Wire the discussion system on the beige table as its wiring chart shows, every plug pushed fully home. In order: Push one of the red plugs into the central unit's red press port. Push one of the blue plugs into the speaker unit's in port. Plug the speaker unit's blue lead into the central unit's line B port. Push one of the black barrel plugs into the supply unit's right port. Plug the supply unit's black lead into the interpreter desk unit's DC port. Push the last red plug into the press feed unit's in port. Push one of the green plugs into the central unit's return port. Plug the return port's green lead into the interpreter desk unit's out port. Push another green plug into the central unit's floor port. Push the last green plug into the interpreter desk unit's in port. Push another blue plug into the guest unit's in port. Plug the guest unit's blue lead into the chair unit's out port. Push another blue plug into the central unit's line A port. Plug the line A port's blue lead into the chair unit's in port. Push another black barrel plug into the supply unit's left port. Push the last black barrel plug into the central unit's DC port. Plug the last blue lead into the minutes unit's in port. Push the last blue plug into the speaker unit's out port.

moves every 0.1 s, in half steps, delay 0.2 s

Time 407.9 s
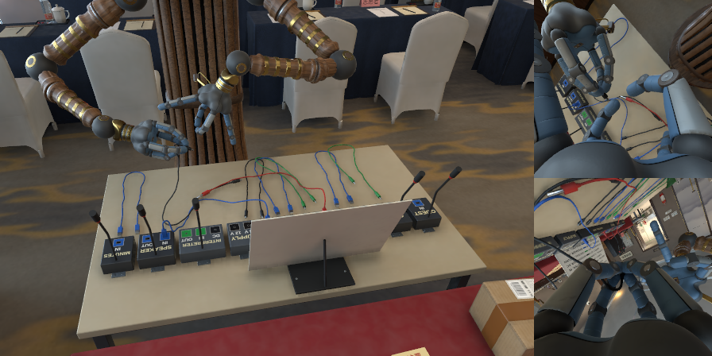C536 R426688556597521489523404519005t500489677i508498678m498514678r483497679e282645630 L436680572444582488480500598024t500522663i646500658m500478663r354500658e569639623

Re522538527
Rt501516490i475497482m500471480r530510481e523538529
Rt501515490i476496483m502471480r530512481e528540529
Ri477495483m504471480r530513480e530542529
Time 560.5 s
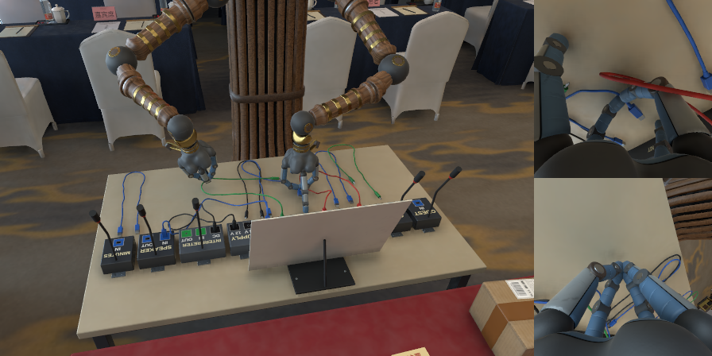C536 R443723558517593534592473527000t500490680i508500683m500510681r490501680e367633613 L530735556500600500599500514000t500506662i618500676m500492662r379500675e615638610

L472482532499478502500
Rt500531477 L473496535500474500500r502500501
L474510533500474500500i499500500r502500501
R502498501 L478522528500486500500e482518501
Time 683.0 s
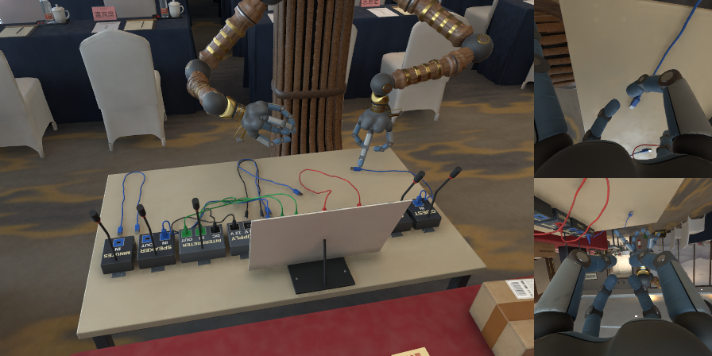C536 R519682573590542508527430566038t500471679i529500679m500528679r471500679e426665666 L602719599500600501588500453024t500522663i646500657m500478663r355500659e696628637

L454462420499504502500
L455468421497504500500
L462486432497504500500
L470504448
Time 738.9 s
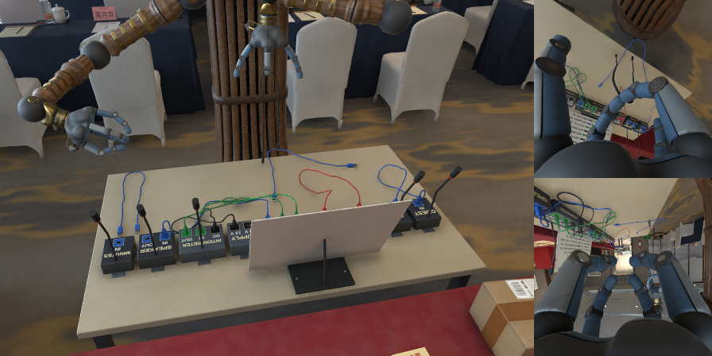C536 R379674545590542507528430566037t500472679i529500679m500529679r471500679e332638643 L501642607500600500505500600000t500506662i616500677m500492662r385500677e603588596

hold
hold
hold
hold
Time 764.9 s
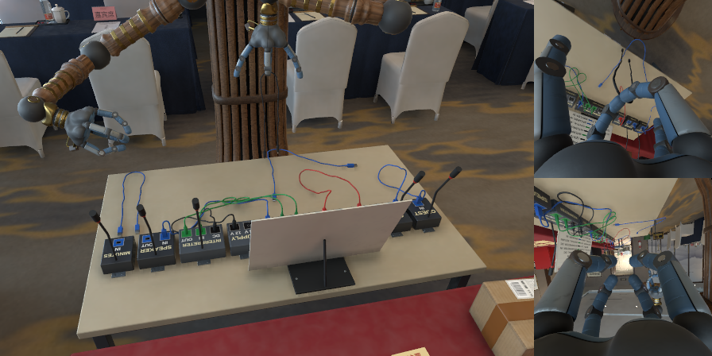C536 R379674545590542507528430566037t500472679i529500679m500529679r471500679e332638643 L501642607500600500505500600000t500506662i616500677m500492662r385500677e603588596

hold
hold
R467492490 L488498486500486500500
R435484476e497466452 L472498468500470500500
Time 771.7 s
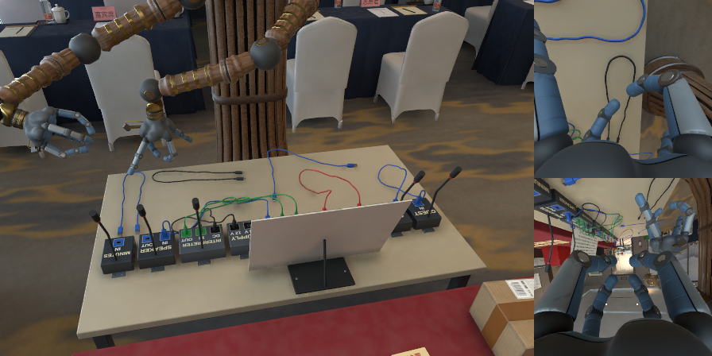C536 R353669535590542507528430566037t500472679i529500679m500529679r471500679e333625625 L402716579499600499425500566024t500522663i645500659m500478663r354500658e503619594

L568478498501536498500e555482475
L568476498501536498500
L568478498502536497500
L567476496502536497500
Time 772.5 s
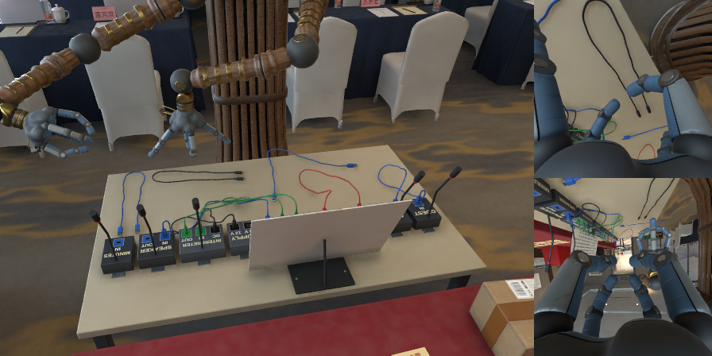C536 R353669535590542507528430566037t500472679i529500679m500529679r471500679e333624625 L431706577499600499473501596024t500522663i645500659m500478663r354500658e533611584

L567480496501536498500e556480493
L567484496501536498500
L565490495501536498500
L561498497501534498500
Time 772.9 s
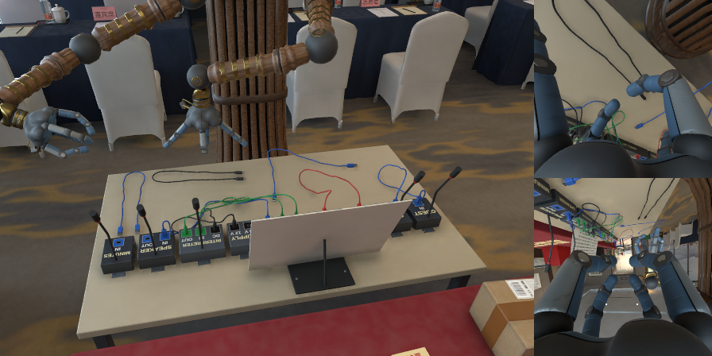C536 R353669535590542507528430566037t500472679i529500679m500529679r471500679e333624625 L444703576499600499497501600024t500522663i645500659m500478663r354500658e544608583

L537500499501520498500
L513500500
hold
hold
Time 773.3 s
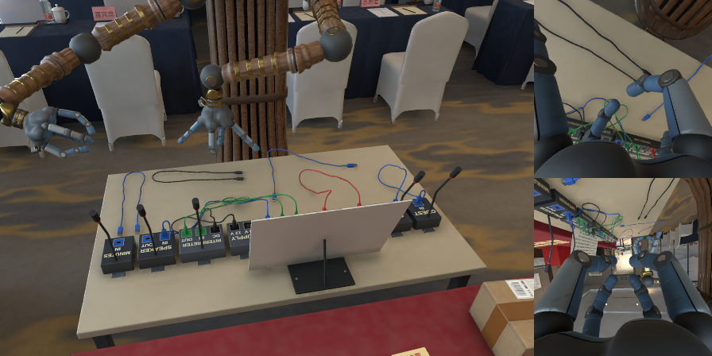C536 R353669535590542507528430566037t500472679i529500679m500529679r471500679e333624625 L454702575500600500517500598024t500522663i645500659m500478663r354500658e555606583

hold
hold
hold
R505496504
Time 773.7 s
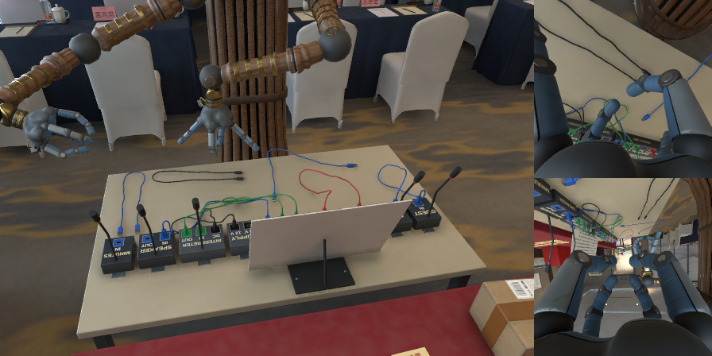C536 R353669535590542507528430566037t500472679i529500679m500529679r471500679e333624625 L454702575500600500517500599024t500522663i645500659m500478663r354500658e555606583

hold
hold
hold
L530506498499516502500e520494500
L558514495499532502500e543492503
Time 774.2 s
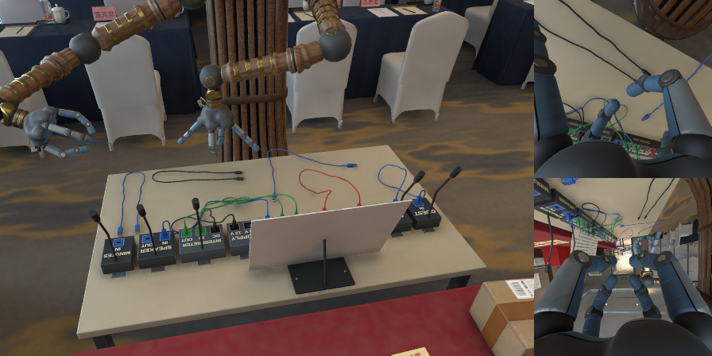C536 R354669535590542507528430566037t500472679i529500679m500529679r471500679e333625625 L454702575500600500517500599024t500522663i645500659m500478663r354500658e555606583

L569516490500536500500e553494507
R503496502 L567518492500536500500e549500508
L565518492500536500500e547498509
L565518492500536500500e544496509
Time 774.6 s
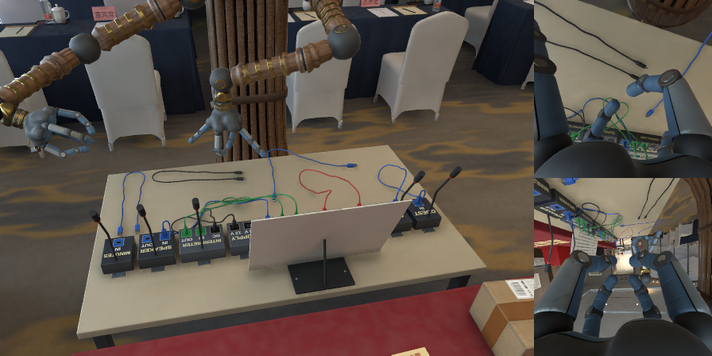C536 R354669535590542507528430566037t500472679i529500679m500529679r471500679e333624625 L464705573500600500535500594024t500522663i645500659m500478663r354500658e564604583

L565516492500536500500e545494510
L565516492500536500500
L566516491498536499500
L566518491498536499500
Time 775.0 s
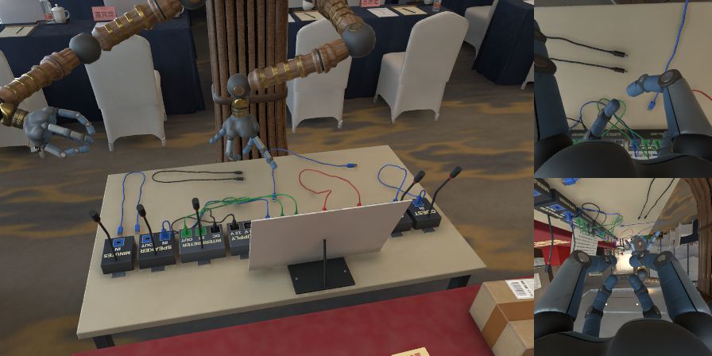C536 R353669535590542507528430565037t500472679i529500679m500529679r471500679e333624625 L480710571499600500563500578024t500522663i645500659m500478663r354500658e578603586

L565518492501536498500e539492513
L566518494501536498500e540488514
L565516492500534500500e539492515
L559516493500532500500e534494514
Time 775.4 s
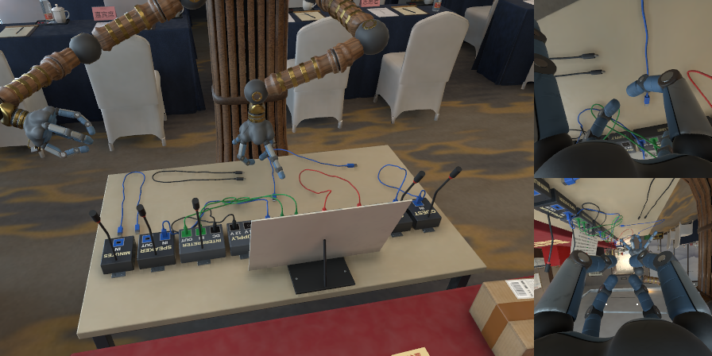C536 R354669535590542507528430566037t500472679i529500679m500529679r471500679e333624625 L494714568500600500583500556024t500522663i645500659m500478663r354500658e589601590

L538510497500520500500e519494508
Le500500500
hold
hold
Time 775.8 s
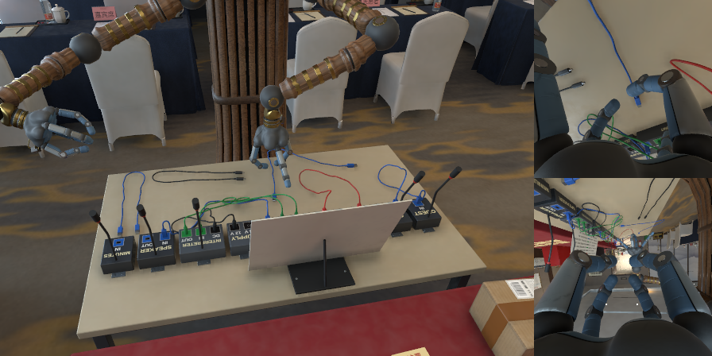C536 R354669535590542507528430566037t500472679i529500679m500529679r471500679e333625625 L504717567499600500592501539024t500522663i645500659m500478663r354500658e594600592

R541502512 L508534496500498500500t500497500m500503500
R581508523e496536548 L516570492500496500500t500498499i501500499m500503498r501500501
R595510529e497538549 L518578494500494500500t500495497i498500502m500509495r504500503
R593508528e503538541 L514566496t500499500i501500499m500502499r500501500
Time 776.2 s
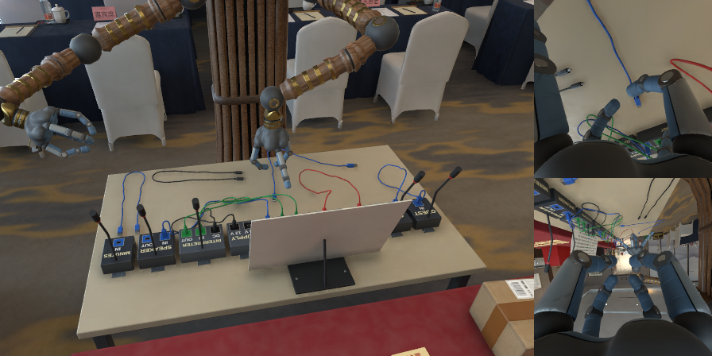C536 R357669535590542507528430565037t500472679i529500679m500529679r471500679e332626627 L504720566500600500592500540023t500521663i645500659m500478663r354500658e594602592

R591510526e506538535 L510554497497498500500t500497498i499500501m500505497r502500502
R591510526e509538530 L504540498t500501501i502500498m500499502r498500498
R593510525e511536524 L502520501t500497498i499500500m500505497r502500501
R593510525e512534520 L502502501t500497502i503500497m500501503r498500498
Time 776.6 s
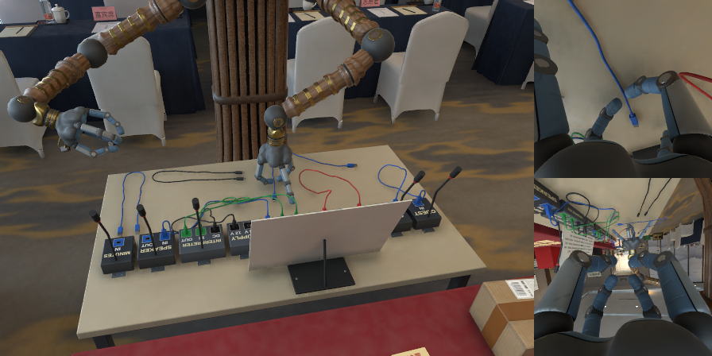C536 R380672541590543508528430566037t500472679i529500679m500529679r471500679e333637641 L507737565500600500590500543013t500517661i643500660m500485660r356500659e592613594

R591510526500498500500e515534517 L501486506m500502502
R591510526e517534514 L497474513t500497502m500501503
R594510526e517532514 L493470522t500496501i504500496m500504501
R593510525e517530511 L488472534t500495500m500505500
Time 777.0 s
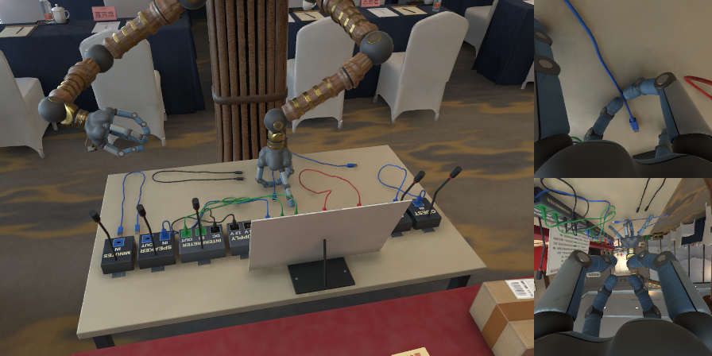C536 R400675546590543508527430566037t500472679i529500679m500529679r471500679e335644646 L507736565500600500590500543009t500514663i642500661m500486662r357500661e593611594

R591510526e519528508 L482478549500498500500t500495500m500505500
R591510526e519528505 L477482558t500495500m500505500
R591510526e520528500 L475492564500496500500t500495496i503500497m500508494r499500499
R593510525e521528499 L475502564500494500500t500494495i497500503m500510492r506500505
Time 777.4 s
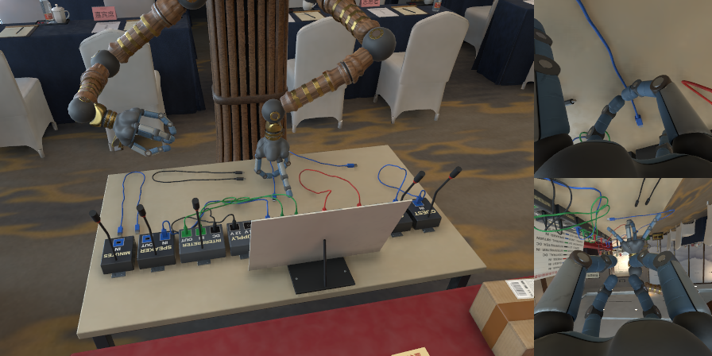C536 R418678551590543509527430566037t500472679i529500679m500529679r471500679e338649648 L504731572500600499590501543000t500509663i641500662m500491663r356500660e593609594

R593510525e522526497 L477512558t500498498i492500506m500504497r511500508
R584510523e521522493 L483520548i495500504m500503498r506500505
R552506515 L490514528t500501500i500500499m500500499r498500498
Lt500506500i507500494m500494500r490500492
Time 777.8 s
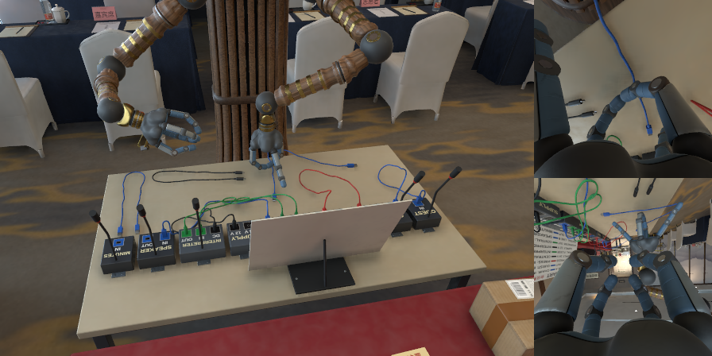C536 R441681556590543509527430566037t500472679i529500679m500529679r471500679e343656649 L498732587500600499589500546000t500508663i635500666m500492663r367500668e590614593

R500498503 Lt500509500i510500492m500491500r493500494
Li512500490r493500495
hold
L504494498t500502500i505500496m500497500
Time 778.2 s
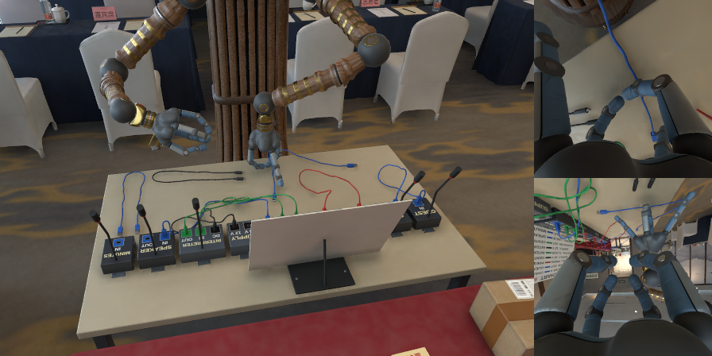C536 R445681557590543508527430566037t500472679i529500679m500529679r471500679e344657649 L497733589500600499589500546009t500515663i639500664m500486662r364500666e590615593

L509472482502502501500t500505500m500495500r495500496
L517452462r495500496
L524452440500506500500r495500496e512454494
L529466428500512500500r495500495e508456493
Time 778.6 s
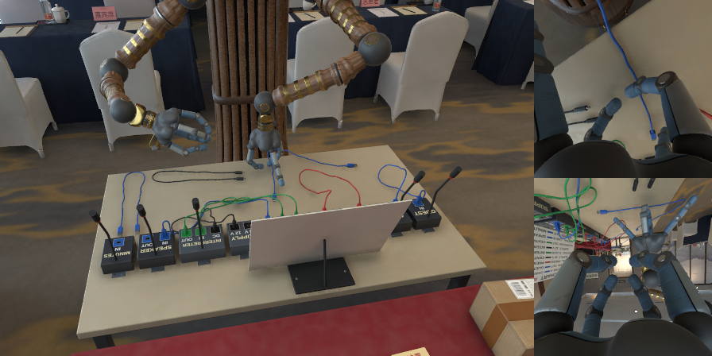C536 R445681557590543508527430566037t500472679i529500679m500529679r471500679e344657649 L499729585499600500589501545020t500520663i646500658m500481663r360500663e592610593

L532478418500512500500e505470497
L533486419500510500500r496500496e504480498
L521492451500506500500r497500497
L507494485r497500497
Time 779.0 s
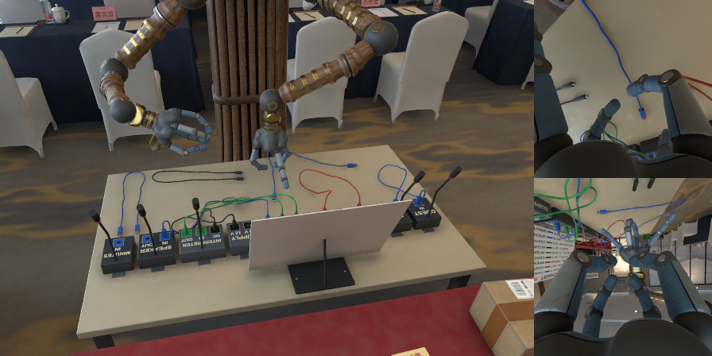C536 R445681557590543508527430566037t500472679i529500679m500529679r471500679e344657649 L505723569500600500592500538023t500522663i646500658m500479663r359500662e594602592

L502496501
Lr497500497
Lr497500497
Lr497500497
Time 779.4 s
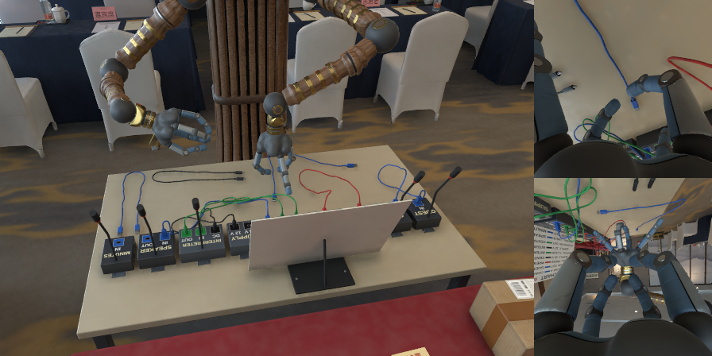C536 R445681557590543508527430566037t500472679i529500679m500529679r471500679e344657649 L506722564500600500593500536023t500522663i646500658m500479663r360500663e594602592

R502500501 L500500503r497500497
hold
Lr495500496
R500498503 Lr494500495
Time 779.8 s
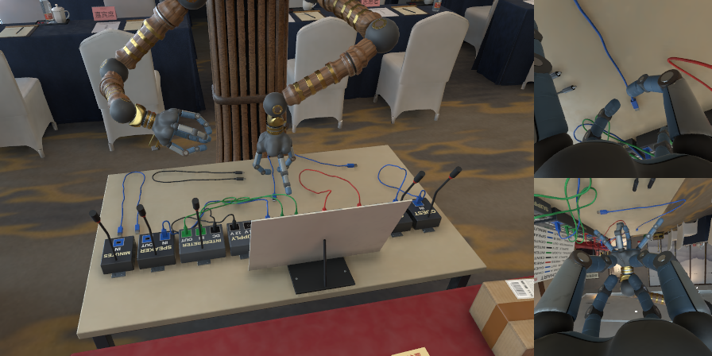C536 R445681557590543508527430566037t500472679i529500679m500529679r471500679e344657649 L506722564500600500593500537023t500522663i646500658m500479663r363500665e594602592

Lr495500496
Lr495500496
L503514502500498500500t500499499m500501499r494500495
L506542502500494500500t500496497i497500503m500506496r497500498
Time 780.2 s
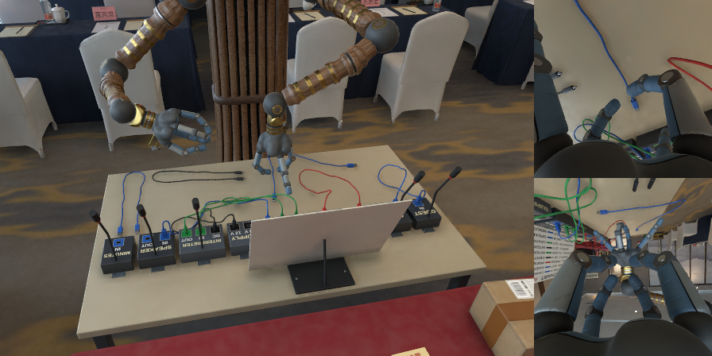C536 R445681557590543508527430566037t500472679i529500679m500529679r471500679e344657649 L506722564500600500593500537023t500522663i646500658m500479663r359500662e594602592

L505556504500492500500t500499499i499500500m500501499r497500497
L505552504498492499500t500496498i497500502m500506497r501500501
L503544502497494500500t500493496i495500504m500510494r504500504e490526503
L500534503t500492495i494500505m500513492r508500506
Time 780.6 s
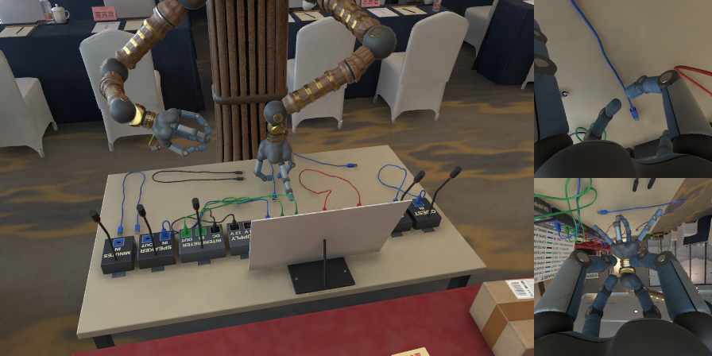C536 R445681557590543508527430566037t500472679i529500679m500529679r471500679e344657649 L507733565500600500591499541017t500519661i641500662m500482660r357500660e593610593

L500522503t500503502i507500493m500497503r496500497
L503510502t500506505i508500493m500491507
Lt500505505r494500495
Li506500495r497500497
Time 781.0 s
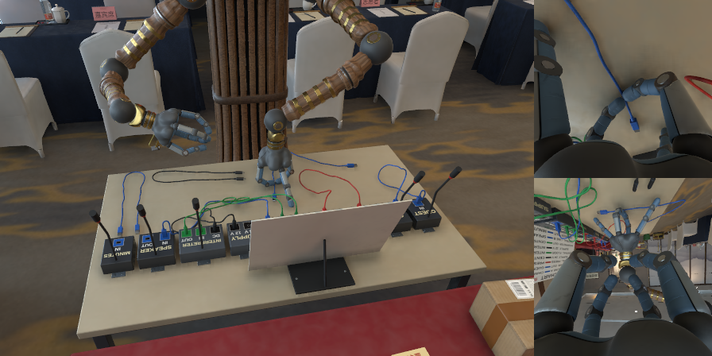C536 R445681557590543508527430566037t500472679i529500679m500529679r471500679e344657649 L507738565500600500591500543012t500517661i640500663m500486660r357500660e592613594

Lt500497502i506500494m500503502r499500499
Li505500495m500503502
Lt500497501m500503501
Lt500496501m500504501
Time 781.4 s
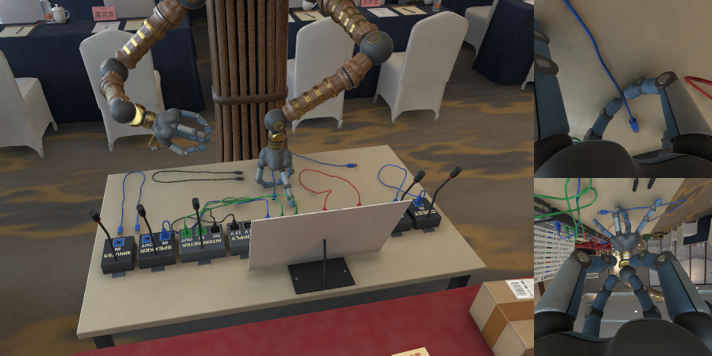C536 R445681557590543508527430566037t500472679i529500679m500529679r471500679e344657649 L507738565500600500590500543009t500515662i642500661m500486662r354500657e592613594

Lt500496501m500504501
Lt500496501m500504501
Lt500496501m500504501
Lt500496501m500504501
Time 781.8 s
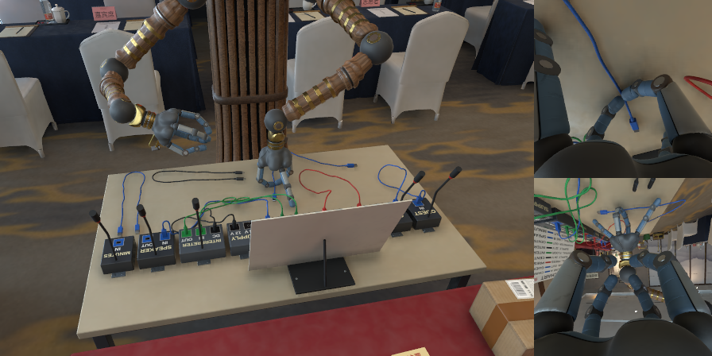C536 R445681557590543508527430566037t500472679i529500679m500529679r471500679e344657649 L507738564500600500591500542001t500510662i641500662m500490662r354500657e592613594

Lt500496500m501505501
Lt500496497i504500497m501507495r503500502
Lt500490492i500501500m501515488r507500506
Lt500486488i496500504m501521482r508500506
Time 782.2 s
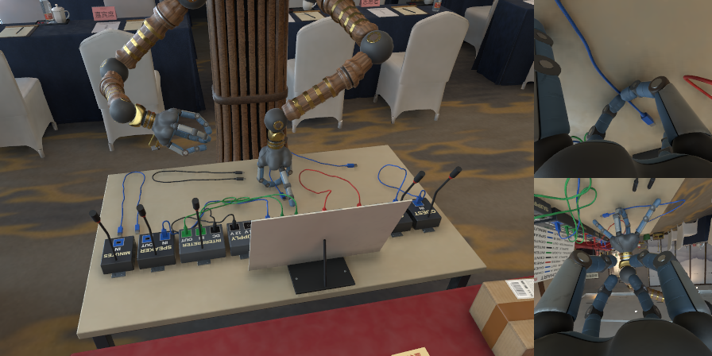C536 R445681557590543508527430566037t500472679i529500679m500529679r471500679e344657649 L507737564500600500591501542000t500508664i641500662m499491664r355500658e592612594

L501498506i492500506r508500506
L498484509i492500506r508500506
L495474516i492500506r508500505
L490470528r508500505
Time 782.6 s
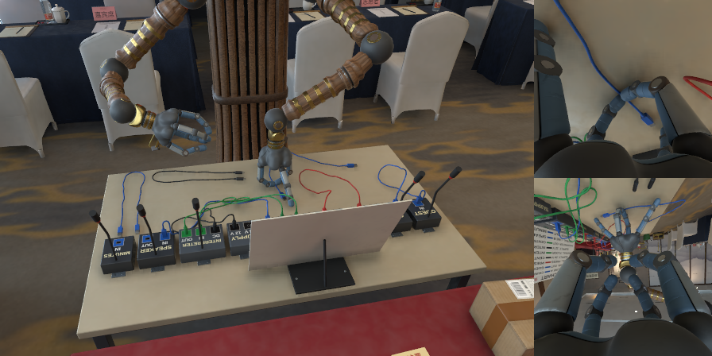C536 R445682557590543508527430566037t500472679i529500679m500529679r471500679e344657649 L507736565500600500591500542000t500508664i634500668m499492663r364500665e592612594

L487474543500498500500i499500500r508500505e498488496
L479480555r508500504e494492495
L476488563500496500500r508500504e494504498
L475496564500494500500i495500503r507500504e487512497
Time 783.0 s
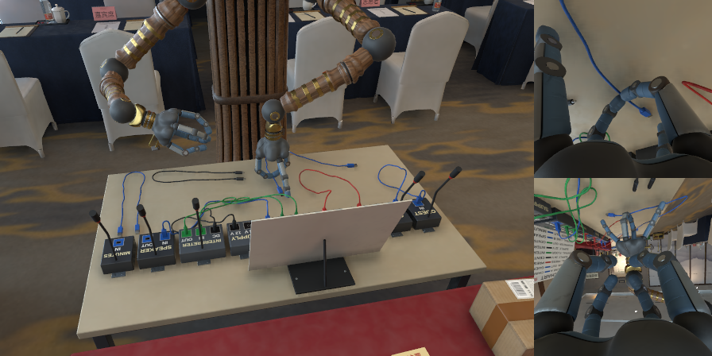C536 R445681557590543508527430566037t500472679i529500679m500529679r471500679e344657649 L504731572500600499590500543000t500508664i629500671m499492663r373500671e593610593

L477506561i492500504
L481516554r504500503
L487518539t500488489i499500501m501518484r500500501
L494508518t500496494i511500493m501508491r488500493
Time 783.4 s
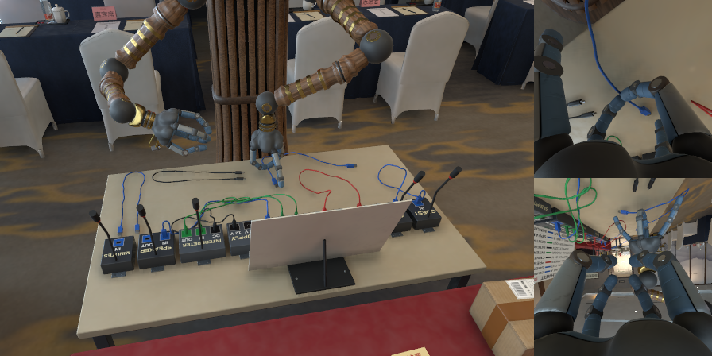C536 R445681557590543508527430566037t500472679i529500679m500529679r471500679e344657649 L499732585500600499589501546000t500508664i623500674m499492663r381500675e591611593

Lt500505498i516500490m501496497r477500485
Lt500508500i516500489m501492500r478500485
L502500501t500508501i515500488m501491501r484500488
Lt500504501m500494502
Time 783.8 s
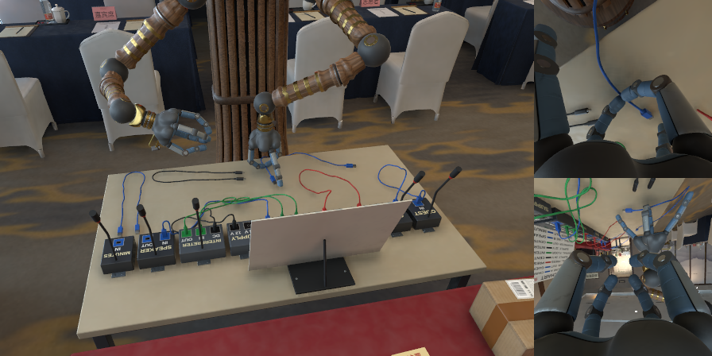C536 R445681557590543508527430566037t500472679i529500679m500529679r471500679e344657649 L497733589500600499589500546000t500511661i634500667m500491661r365500666e590615593

Lm500498501
Li502500498
L506484492t500505500m500495500
L512458471500502500500
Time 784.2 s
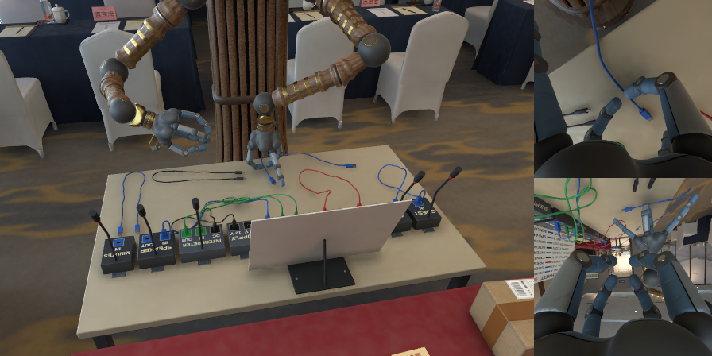C536 R445681557590543508527430566037t500472679i529500679m500529679r471500679e344657649 L497734589500600500589500546014t500517663i646500657m500483663r355500658e590615593

L520450449500504500500e515452494
L528460433500508500500e512454494
L531472422500512500500e510466497
L534480415500512500500e508474499
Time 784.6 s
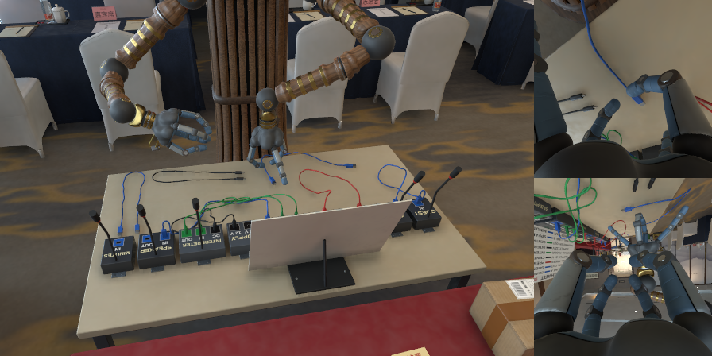C536 R445681557590543508527430566037t500472679i529500679m500529679r471500679e344657649 L501725578500600499591500543023t500522663i646500657m500479663r355500658e593606593

L528488433500508500500
L514496470500504500500
hold
hold
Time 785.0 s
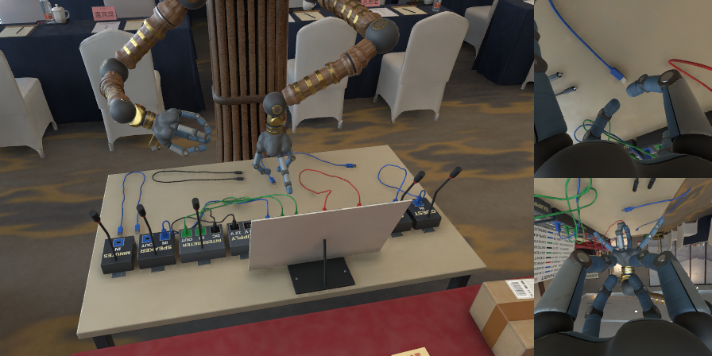C536 R445682557590543508527430566037t500472679i529500679m500529679r471500679e344657649 L507722564500600501593500536023t500522663i646500657m500478663r355500658e594602593

hold
L501526506500494500500
L501552508500488500500
L501558511500488500500e488540503
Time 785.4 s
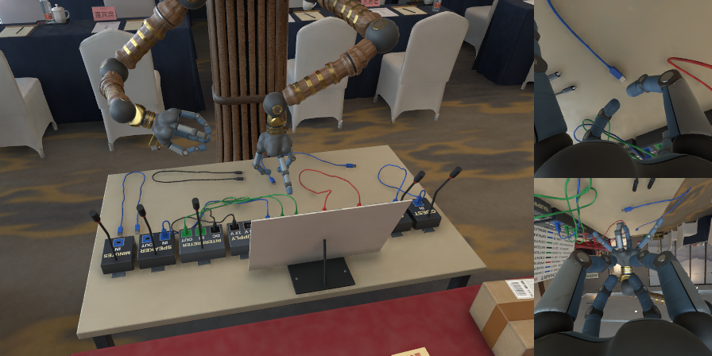C536 R445681557590543508527430566037t500472679i529500679m500529679r471500679e344657649 L506723564500600500593500537023t500522663i646500657m500478663r355500658e594602593

L501548508497490500500
L501538506497494500500
L501528506
L502516504
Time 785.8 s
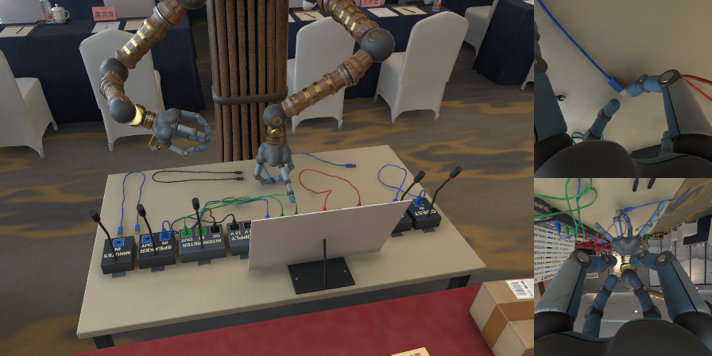C536 R445681557590543508527430566037t500472679i529500679m500529679r471500679e344657649 L506736566500600500589500545023t500522663i646500657m500478663r355500658e592612594

hold
Lt500498501m500502501
Lt500496501m500504501
Lt500496501m500504501
Lt500496500m500505500
